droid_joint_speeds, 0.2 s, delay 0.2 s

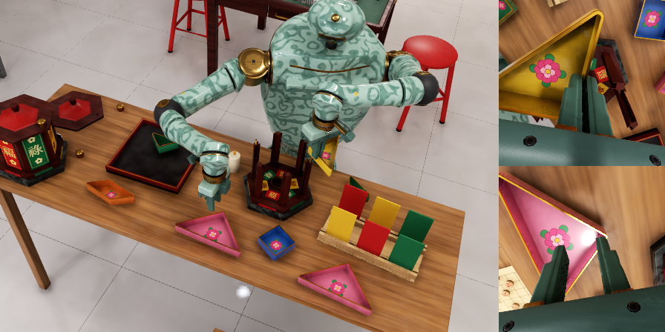R joints 71 63 -48 105 128 -134 25, 495 -372 102, -1 0 -100, -87 50 1, 30. L joints 130 -2 -91 77 154 -114 -36, 459 -77 273, -1 0 -100, 45 -89 0, 3. Torso joints 217. Base. Camera 1487 -399 1335, -68 8 -73, 7 100 5

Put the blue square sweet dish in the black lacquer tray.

[0.43, -0.67, -0.40, -0.55, -0.12, 0.02, 0.78, 0.73, 0.00, 0.00, 0.00, 0.00, 0.00, 0.00, 0.00, 1.00, 0.000, 0.000, 0.000, 0.00]
